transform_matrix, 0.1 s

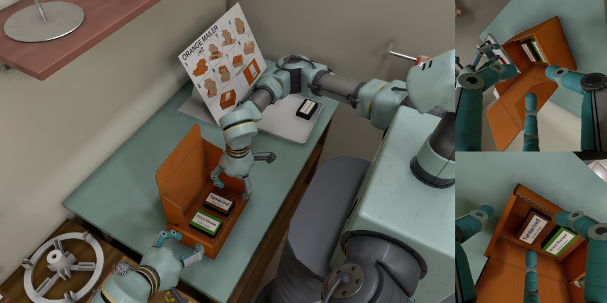R 407 -50 114, 1 0 -100, -4 100 0, 81, tips 0 -60 147, 37 21 147, -37 22 147. L 404 201 159, 3 -79 -61, -2 61 -79, 44, tips 0 30 146, 26 -15 147, -26 -15 146. Base. Camera 137 451 933, 33 -55 -76, -86 -51 -1
right matrix: -0.999 -0.036 0.005 0.407 -0.036 0.999 0.001 -0.050 -0.005 0.001 -1.000 0.114; gripper: 0.081; thumb: 0.000 -0.060 0.147; index: 0.037 0.021 0.147; middle: -0.037 0.022 0.147
left matrix: -0.999 -0.021 0.027 0.404 -0.035 0.614 -0.789 0.201 0.000 -0.789 -0.614 0.159; gripper: 0.044; thumb: 0.000 0.030 0.146; index: 0.026 -0.015 0.147; middle: -0.026 -0.015 0.146
base: 0.000 0.000 0.000

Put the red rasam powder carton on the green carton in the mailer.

right matrix: -1.000 -0.021 0.002 0.391 -0.021 1.000 -0.001 -0.124 -0.002 -0.001 -1.000 0.117; thumb: 0.000 -0.061 0.147; index: 0.038 0.022 0.147; middle: -0.038 0.022 0.147
left matrix: -0.999 -0.021 0.027 0.404 -0.035 0.614 -0.789 0.200 0.000 -0.789 -0.614 0.159; index: 0.026 -0.015 0.146; middle: -0.027 -0.015 0.147
